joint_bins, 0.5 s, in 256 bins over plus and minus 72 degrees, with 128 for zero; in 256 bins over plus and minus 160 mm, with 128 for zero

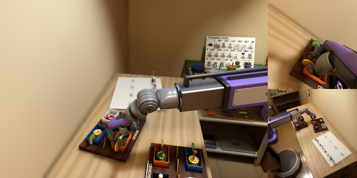R joints -18 85 119 -18 -51 32, 729 193 69, 0 1 -100, 99 -11 0, 14, tips 15 33 122, 24 63 123, 7 62 123, -9 31 77, -18 32 68. Torso joints 687. Base. Camera 536 736 599, 20 -86 -46, -97 -23 1

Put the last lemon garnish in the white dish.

136 131 104 136 128 114 41 128 128 128 128 128 128 128 128 128 128 128 128 128 128 129 128 128 128 128
